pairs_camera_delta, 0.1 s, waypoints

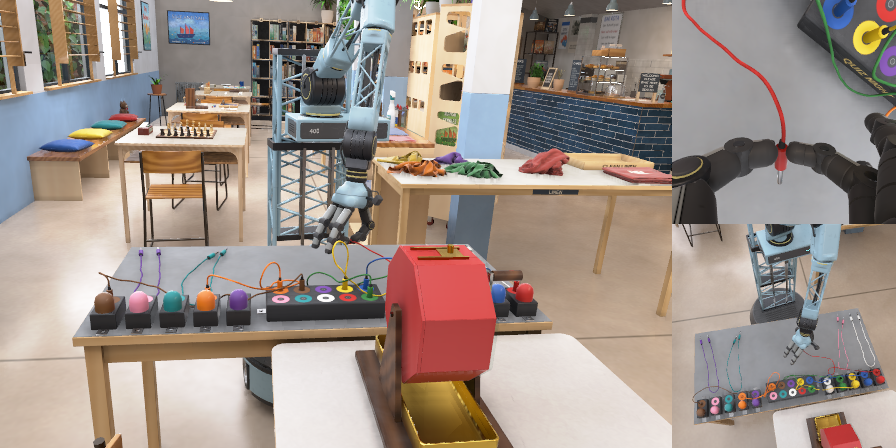R 38 53 1495, -10 98 17, -77 3 -63, 7, tips 0 -18 158, 30 95 176, 0 12 160, -30 95 176. Base. Camera 614, 4 -95 -31

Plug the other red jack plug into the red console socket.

position x=-1 y=-8 z=-44 rotation rx=-7.1 ry=+8.2 rz=-3.1 grip=-7 thumb thumb_x=+0 thumb_y=+4 thumb_z=-2 index index_x=+0 index_y=+0 index_z=+0 middle middle_x=+0 middle_y=-6 middle_z=-3 ring ring_x=+0 ring_y=+0 ring_z=+0 | base forward=+0 left=+0 turn_left=+0.0
